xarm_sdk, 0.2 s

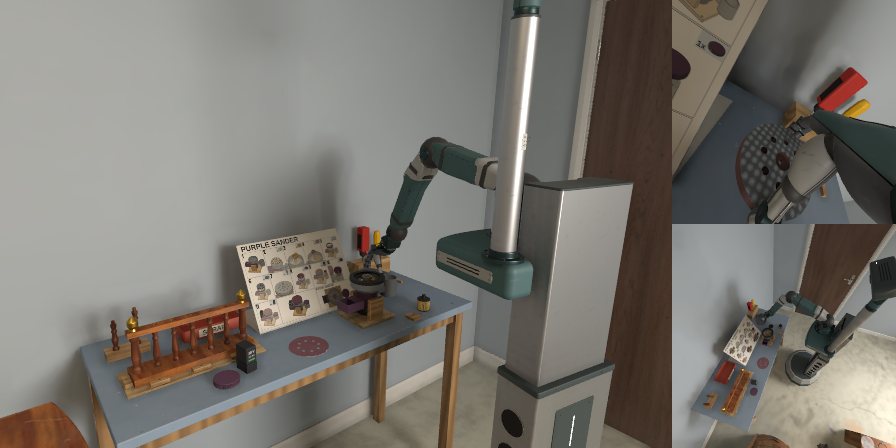R 708 21 82, 5 8 -100, 99 -10 4, 96, tips 16 -19 119, 21 113 120, 4 112 122. Base. Camera -699 892 684, 87 -43 -23, -45 -90 0
arm.set_servo_cartesian([708.4, 21.2, 82.2, 177.7, -4.9, 84.2])
arm.set_gripper_position(850)
arm.move_thumb(15.5, -19.1, 118.6)
arm.move_index(21.2, 112.5, 120.4)
arm.move_middle(4.1, 112.3, 121.8)
base.move(0.0, 0.0, 0.0)

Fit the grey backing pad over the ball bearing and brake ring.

arm.set_servo_cartesian([696.2, 30.5, 135.1, 178.1, -4.6, 85.2])
arm.move_thumb(15.0, -14.2, 119.8)
arm.move_index(21.3, 104.4, 123.3)
arm.move_middle(4.8, 107.5, 122.7)
